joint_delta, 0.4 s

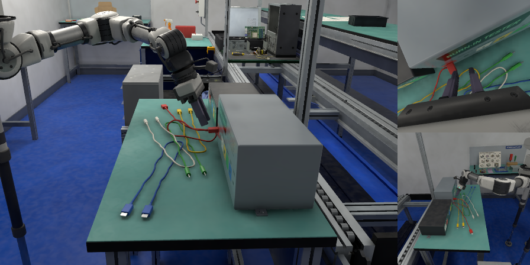R joints -48 100 90 107 -81 -70 -49, 810 -71 93, 40 -9 -91, -24 -97 -1, 25. Torso joints 618. Base. Camera 733 -1011 428, 6 93 -37, 100 -6 2

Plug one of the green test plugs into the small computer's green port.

R519477488481454529687500
